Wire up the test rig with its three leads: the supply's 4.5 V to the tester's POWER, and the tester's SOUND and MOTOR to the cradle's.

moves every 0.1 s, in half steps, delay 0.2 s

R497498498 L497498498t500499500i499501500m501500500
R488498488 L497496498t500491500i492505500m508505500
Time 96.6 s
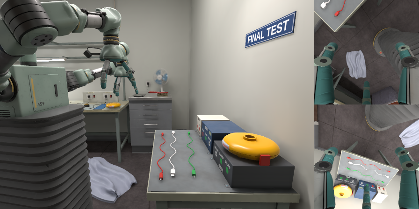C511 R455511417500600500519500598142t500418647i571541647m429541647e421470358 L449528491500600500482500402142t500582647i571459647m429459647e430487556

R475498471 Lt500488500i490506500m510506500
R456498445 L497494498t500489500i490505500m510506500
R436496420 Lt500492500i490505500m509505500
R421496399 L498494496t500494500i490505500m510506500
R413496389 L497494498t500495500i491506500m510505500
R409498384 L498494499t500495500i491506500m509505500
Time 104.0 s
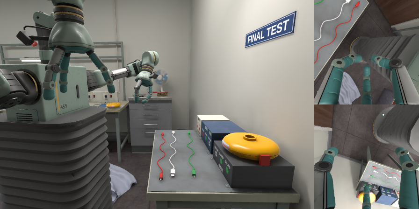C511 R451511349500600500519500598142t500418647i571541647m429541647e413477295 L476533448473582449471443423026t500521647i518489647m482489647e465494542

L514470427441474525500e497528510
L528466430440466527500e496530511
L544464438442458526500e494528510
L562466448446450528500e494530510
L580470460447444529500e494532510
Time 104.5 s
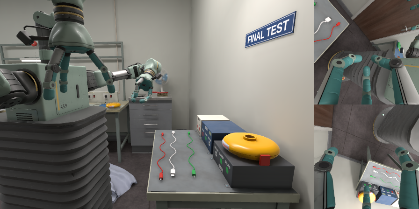C511 R451511349500600500519500598142t500418647i571541647m429541647e413477295 L478529434472555422490417445026t500521647i518489647m482489647e464499544

L597480475452436529500e493534512
L613492491458430531500e493534512
L626510508465424530500e491534515
L633526527474420531500e492530509
L635544544480418530500e488530512
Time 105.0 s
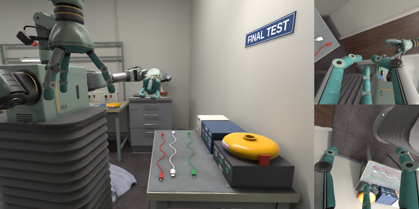C511 R451511349500600500519500598142t500418647i571541647m429541647e413477295 L497524428502522402525405479026t500521647i518489647m482489647e462505547

L630554560487416529500
L624558570492418525500
L611554576498420522500
L598546578501424517500e498520503
L582534577505430515500e502518501
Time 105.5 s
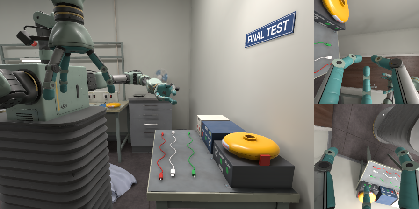C511 R451511349500600500519500598142t500418647i571541647m429541647e413477295 L523533438548517414546411507026t500521647i518489647m482489647e460510549

L568526576509434512500e501520498
L555524575513440510500e504516498
L544524578517442510500e505514496
L532528578519446511500e504514498
L521528578521450512500e504514498
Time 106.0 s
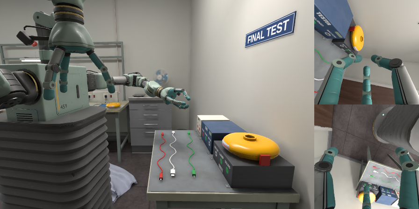C511 R451511349500600500519500598142t500418647i571541647m429541647e413477295 L536538451575525439547414522026t500521647i518489647m482489647e460513549

L512532577524454514500e504514498
L503532576526458516500e504514498
L496532572528462515500e504514498
L490530571528466515500e504516493
L486526566528470515500e504516493
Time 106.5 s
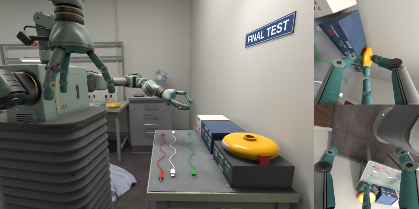C511 R451511349500600500519500598142t500418647i571541647m429541647e413477295 L540545467587538468547415525026t500521647i518489647m482489647e460515549

L482526561528474515500e504510498
L479524558527478514500e502512497
L478520552525480513500e503508499
L478512548522482513500e502510497
L477512542522486513500e503510495
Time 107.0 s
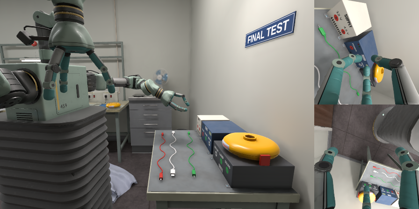C511 R450511349500600500519500598142t500418647i571541647m429541647e413477295 L538551479586550491551416518026t500521647i518489647m482489647e459518549

L478510536521488512500
L480508533520490510500
L483506527516492508500
L485504521513494506500
L488502516510496506500e503504499
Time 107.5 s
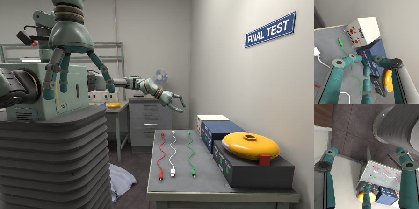C511 R451511349500600500519500598142t500418647i571541647m429541647e414477295 L534554487582557506556418512026t500521647i518489647m482489647e460518549

L490500513507496504500e503510495
Le503510495
hold
hold
hold
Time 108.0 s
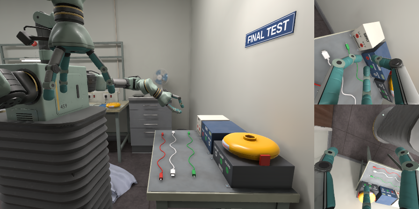C511 R451511349500600500519500598142t500418647i571541647m429541647e414476295 L532554490580559511558419509026t500521647i518489647m482489647e459519549

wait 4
L499498502
hold
hold
hold
L498498499
hold
hold
L501500498500496500500
L504504498500490500500
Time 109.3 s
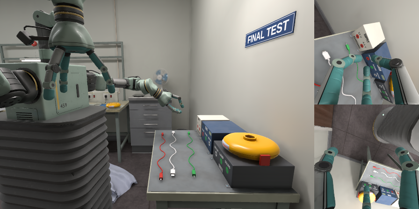C511 R451511349500600500519500598142t500418647i571541647m429541647e414476295 L533555490580559512558419509026t500521647i518489647m482489647e459520549

L508512495500482500500
L512520496500472500500
L517528491500462500500
L522534490500454500500
L525536485501450498500
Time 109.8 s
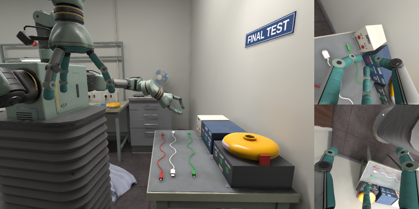C511 R451511349500600500519500598142t500418647i571541647m429541647e414476295 L534557490578559521557419516026t500521647i518489647m482489647e465521544

L528538484501448498500e570518407
L527538482503448499500e567516405
L527536482501448498500
L526536481500448500500
L525536482500446500500
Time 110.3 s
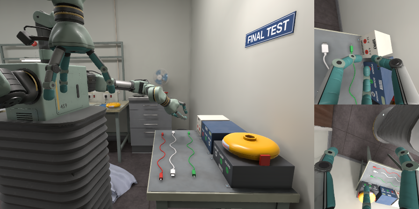C511 R451511349500600500519500598142t500418647i571541647m429541647e413477295 L540566488565559547548419534026t500521647i518489647m482489647e477525528

L524538484500446500500
L523540486500446500500
L522542490500448500500e536502402
L520542494500448500500e532500400
L518542501501448498500e526500406
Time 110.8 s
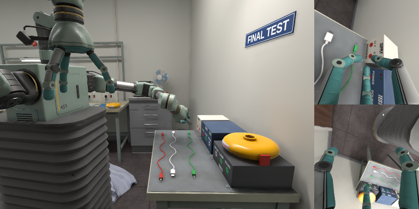C511 R451511349500600500519500598142t500418647i571541647m429541647e413477295 L545574486545559567534419549026t500521647i518489647m482489647e485527510

L516542508501448498500e520512409
L513540513501450498500
L510536518498452499500
L506532518498460499500
L503524518498468499500
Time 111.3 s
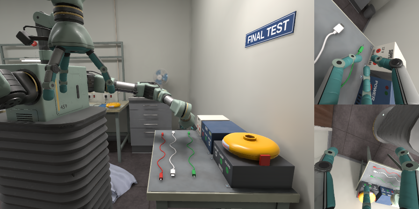C511 R451511349500600500519500598142t500418647i571541647m429541647e413477295 L547581487524558578518419556026t500521647i518489647m482489647e489528494

L501518514500478500500
hold
L499504506
hold
hold
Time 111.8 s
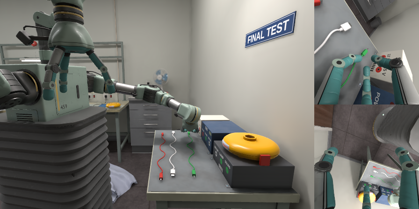C511 R451511349500600500519500598142t500418647i571541647m429541647e413477295 L548585490512559580509419558026t500521647i518489647m482489647e490531488

hold
hold
hold
hold
L493498503
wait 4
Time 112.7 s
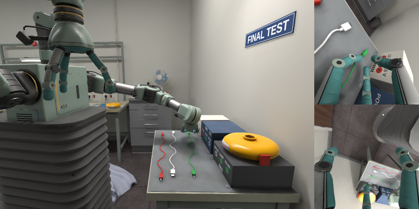C511 R450511349500600500519500598142t500418647i571541647m429541647e413477295 L548586490512559580509419558026t500521647i518489647m482489647e490531488

L498502511
L499506521
L502516536
L502522548
L502530550
L503532546
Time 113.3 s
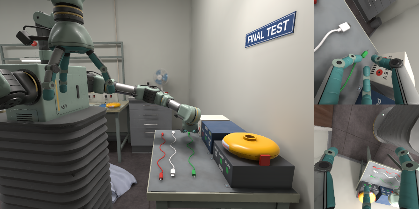C511 R450511349500600500519500598142t500418647i571541647m429541647e413477295 L548588494512559580509419558026t500521647i518489647m482489647e489532490

L503532534
L500530523t500495500i496502500m504502500
L499522513i496503500
L499514506t500495500i496503500m504503500
L496508502t500495500i495503500m504502500
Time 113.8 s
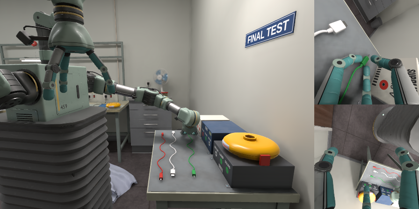C511 R451511349500600500519500598142t500418647i571541647m429541647e413477295 L549594500512559580509419558018t500517647i516492647m485492646e488536492

L496506502t500495500i495502500m504501500
L496506502t500495500i495501500m505501500
Lt500495500i500498500m500498500
Lt500495500m500497500
Lt500495500
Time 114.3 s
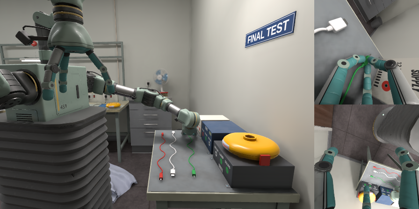C511 R450511349500600500519500598142t500418647i571541647m429541647e413477295 L549595500512559580509419558009t500510647i513496647m487496647e488537492

Lt500496498i493501498m506500498
Lt500489493i483507491m516507492
Lt500482488i474512483m525512484
Lt500481487i473512481m526512482
L495502501
hold
Lt500483489
Lm526511482
hold
L495498501
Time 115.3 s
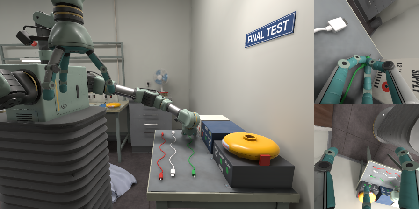C511 R450511349500600500519500598142t500418647i571541647m429541647e413477295 L549595500512558580509419558003t500506645i511497646m489497645e488537492

L496490500
L494478499498506499500
L493464496500512500500
L491450492500524500500
L486442485500534500500
L482440475501542498500
L479444466501548498500
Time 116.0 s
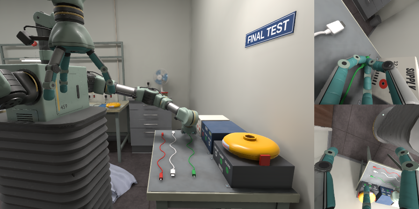C511 R451511349500600500519500598142t500418647i571541647m429541647e413477295 L549591499517558579513419557003t500505645i511497646m489497645e487533498

L476452455503552499500t500485490i473511481m527511482
L474460447503554499500
L472470441503556499500
L474476438503556499500
L476484436501556498500
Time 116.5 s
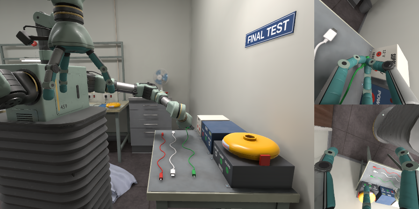C511 R450511349500600500519500598142t500418647i571541647m429541647e413477295 L546581490544557569531418548003t500505644i511497646m489496645e485528509

L477488434501556498500
L479494434501556498500t500486491i472510481m527510481
L483498431501556498500
L488502432501556498500
L491506434501554498500
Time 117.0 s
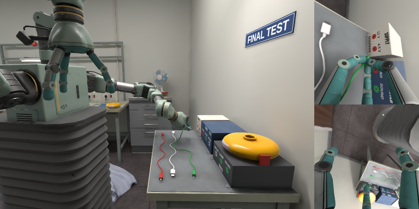C511 R450511349500600500519500598142t500418647i571541647m429541647e413477295 L543579479565556551544417535003t500505644i511497646m489496645e483529514

L497510435501556498500
L505514438501556498500
L514518443499556497500
L524518449499556497500e493488519
L531518460499552497500
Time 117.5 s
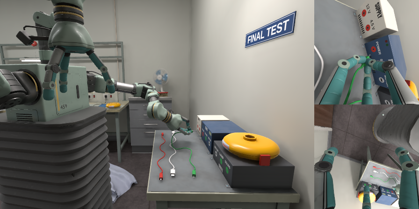C511 R450511349500600500519500598142t500418647i571541647m429541647e413477295 L543581466579555526553417517003t500504644i511497646m489496645e482530517

L535516470499546497500
L530514481501536498500t500486492i471510480m528510480
L525508489499526497500
L515504495
L508500498
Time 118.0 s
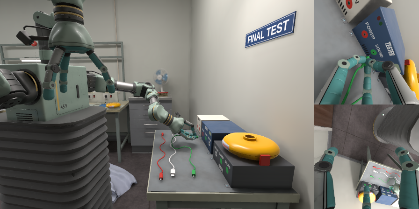C511 R451511349500600500519500598142t500418647i571541647m429541647e413477295 L549585458584554501554416500003t500504645i511496646m489496645e481528521

hold
hold
hold
hold
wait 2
Lt500488492i471509480m529509480
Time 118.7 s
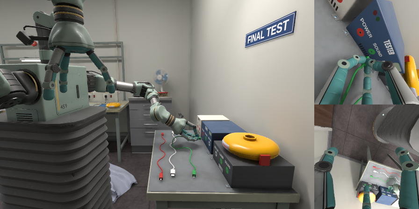C511 R451511349500600500519500598142t500418647i571541647m429541647e413477295 L551586458584554498554416499003t500504645i511496646m489496645e480528521

L499498502
hold
L503500502501498498500
L509500501
L514498499
L519496500
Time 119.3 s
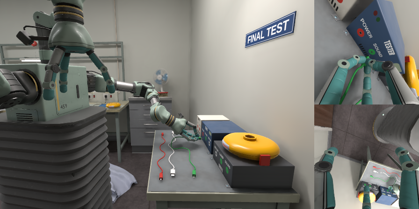C511 R450511349500600500519500598142t500418647i571541647m429541647e413477295 L552586458585553498553415499002t500504644i511496646m489496646e480528521

L520496498
L517496499t500489494
L514496499
hold
hold
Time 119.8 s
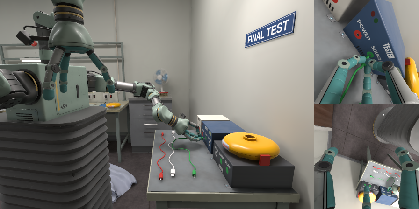C511 R451511349500600500519500598142t500418647i571541647m429541647e413477295 L555586458585553498553415499003t500504645i511496646m489496646e481528519

L503498502
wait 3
L503498502
L508498502t500490494i470509479m529509479
L512496503
L515496502
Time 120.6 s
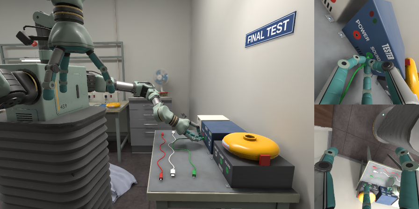C511 R450511349500600500519500598142t500418647i571541647m429541647e413477295 L555586458585553498553415499003t500504645i511496646m489496646e481528519

L513496501
L513496501
L512496503
Lt500491495
hold
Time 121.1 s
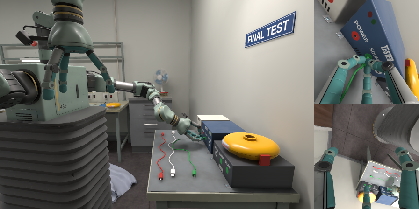C511 R450511349500600500519500598142t500418647i571541647m429541647e414477295 L557586458584553498553416499002t500503644i511495646m489495645e482527519

Lt500492495
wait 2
L509496501515500498500t500492496
L510496499527500498500
L510496499523500497500t500493496i470510478
L509496501505500499500m530510479
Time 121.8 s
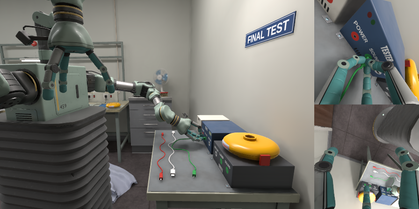C511 R450511349500600500519500598142t500418647i571541647m429541647e414477295 L557585458585553501553416494002t500503645i511495646m489495645e482527517

L506496506481500500500
L505496508465500500500
L504496509461500500500
L505496508466500498500
L504496505489500498500i469509478
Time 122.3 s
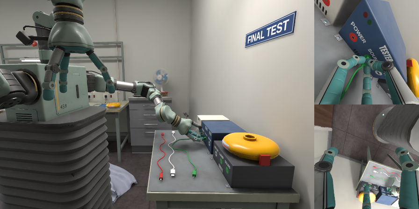C511 R450511349500600500519500598142t500418647i571541647m429541647e414477295 L558585458584554498554416498003t500504644i511495645m489495645e481527519

L504496500513500498500t500493496
L505496499522498499500
Le516486474
hold
Li469510478
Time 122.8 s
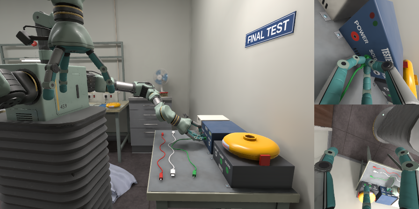C511 R450511349500600500519500598142t500418647i571541647m429541647e414477295 L558586458584553497554416501003t500504644i511495646m489495645e481528519

Lt500494497
L503496502501500498500
hold
L501496503
L499496502
L496496502
L495496501
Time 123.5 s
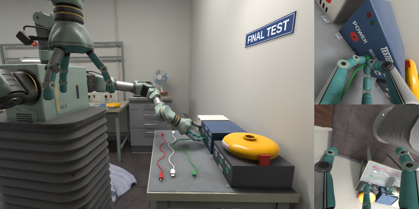C511 R451511349500600500519500598142t500418647i571541647m429541647e413477295 L558586458585553498553415498003t500504645i511495646m489495645e482526518

Lm531509478
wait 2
L496496502t500495497i475508484m524507484
Lt500498499i491503496m509503496
Lt500501500i501500500m499500500
Lt500502500i502499500m499499500
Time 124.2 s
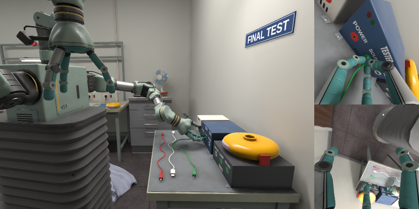C511 R451511349500600500519500598142t500418647i571541647m429541647e413477295 L558586458585553498553415498004t500505645i512495646m488495646e482527519

Lt500503500i502498500m498498500
Lt500504500i503498500m498498500
Lt500509501i504497500m496496500
Lt500509501i502498500m496496500
Li499499500m498498500
L497496501m502500500
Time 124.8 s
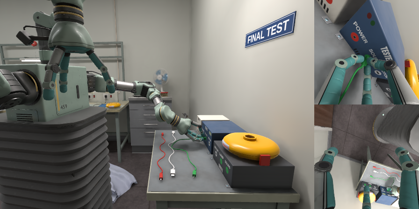C511 R451511349500600500519500598142t500418647i571541647m429541647e413477295 L558585458585553499553415498019t500514646i517492646m483491646e482527519

Lt500501500i499500500
hold
L495494501
L486492501500498500500
L476486502500494500500t500506500i504497500m496498500
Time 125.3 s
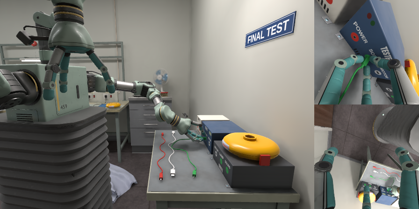C511 R451511349500600500519500598142t500418647i571541647m429541647e413477295 L557585458585553498553415498019t500517646i515492646m484491646e482527519

L464478502500486500500i505497500
L455472505499476502500
L448466506499464502500m498499501
L443462510499456502500
L442462514499450502500
